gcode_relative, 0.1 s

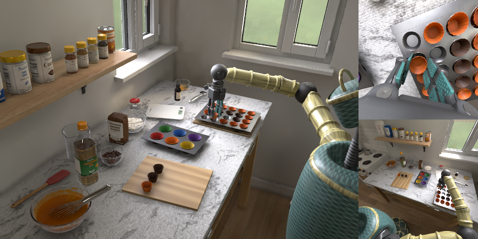R 766 -360 80, 1 0 -100, -42 -91 -1, 38. Base. Camera 18 1096 913, 49 -73 -48, -82 -57 4

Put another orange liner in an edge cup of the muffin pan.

G91 G1 X0.0 Y0.2 Z-5.5 A0.0 B0.0 C0.0 S36.9
